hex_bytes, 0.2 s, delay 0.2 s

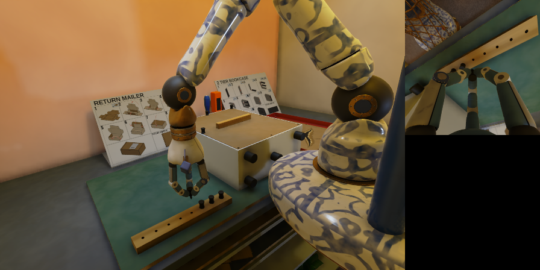R -57 336 491, 0 100 0, -90 0 43, 6, tips 0 -11 145, 10 6 146, -9 6 145. Base. Camera 434, -3 35 93, 100 7 0

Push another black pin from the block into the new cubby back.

5E57BE617800800800EEA800800800800800800800800800800800800
